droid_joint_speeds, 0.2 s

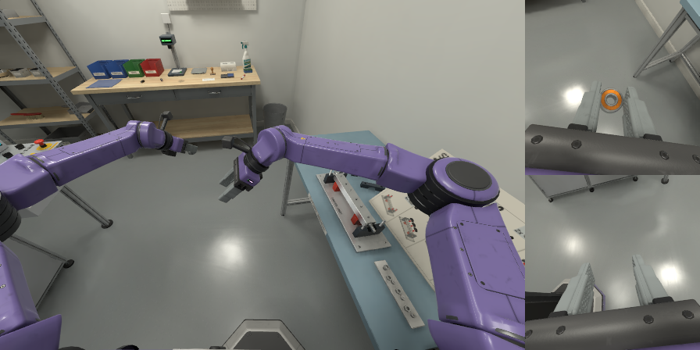R joints 103 23 83 93 112 59 -54, 463 115 1085, -11 69 -72, 99 14 -1, 51. L joints 116 50 53 77 104 39 -17, 718 306 1048, 65 -28 -71, -40 -92 -1, 31. Torso joints 764. Base. Camera 131 0 1482, 71 1 -71, 1 -100 0

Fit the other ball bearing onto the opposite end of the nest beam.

[0.01, 0.00, 0.00, 0.01, 0.00, -0.01, 0.02, 0.46, 0.02, 0.04, -0.01, 0.03, -0.01, 0.00, 0.00, 1.00, 0.000, -0.001, 0.000, -0.35]
